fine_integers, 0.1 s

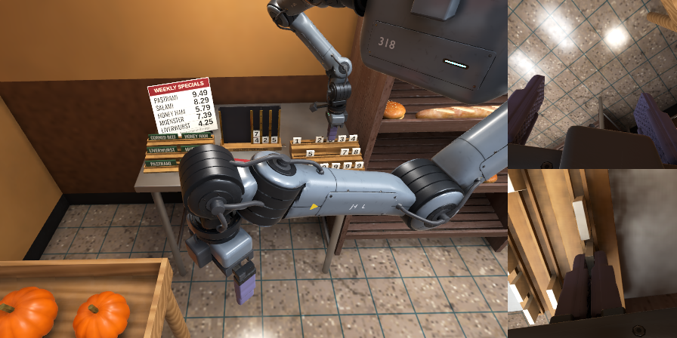R -209 -353 91, 0 0 -100, -61 -79 0, 7. L 568 -3 392, 0 0 -100, 0 -100 0, 94. Base. Camera 696 232 857, -47 -57 -68, -76 65 -2
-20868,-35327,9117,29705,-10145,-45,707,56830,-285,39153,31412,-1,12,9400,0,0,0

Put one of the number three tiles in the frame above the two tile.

-20864,-35313,9204,29705,-10145,-51,0,56832,-276,39155,31412,0,12,9400,-5,6,-3
